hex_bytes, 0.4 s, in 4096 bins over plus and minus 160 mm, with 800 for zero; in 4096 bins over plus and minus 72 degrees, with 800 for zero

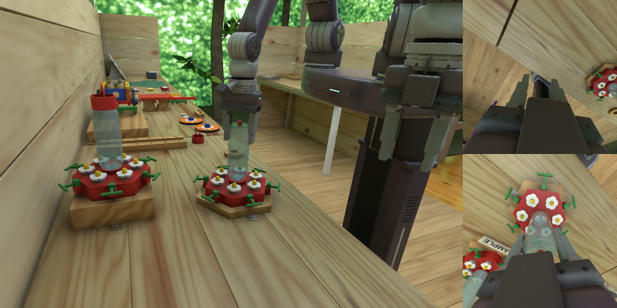R 30 224 697, 0 100 0, 93 0 -37, 58. L 259 138 370, 0 100 -1, -72 0 69, 44. Base. Camera 405, 1 37 93, 100 -4 0

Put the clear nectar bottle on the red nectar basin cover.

7F67FF80A8027FC80F42880080080080080080088E800800800
